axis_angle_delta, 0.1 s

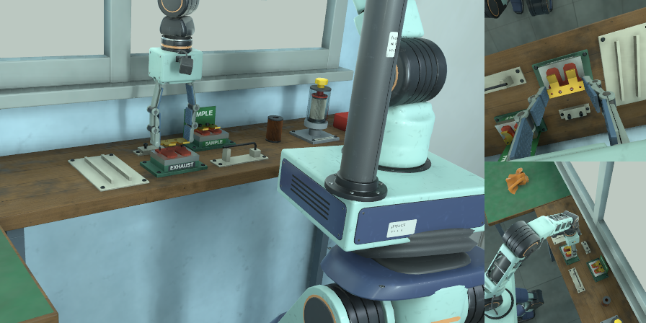R 419 255 72, 1 0 -100, -21 98 0, 68. Camera -705 610 454, 85 -40 -35, -39 -92 8

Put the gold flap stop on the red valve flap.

position: 0.0 0.0 -0.3; gripper: 6.5
